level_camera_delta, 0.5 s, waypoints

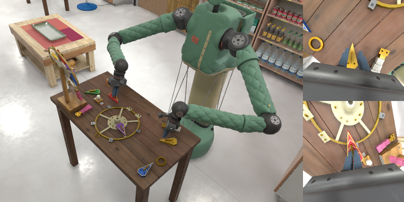R -159 1051 1222, -19 95 -23, -84 -28 -47, 4. L 169 1089 944, -27 96 -2, 20 7 98, 27. Base. Camera 1159, 5 66 75, 100 -8 0

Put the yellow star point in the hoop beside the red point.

R496500439489544488496 L540511491509482506500 B500500500
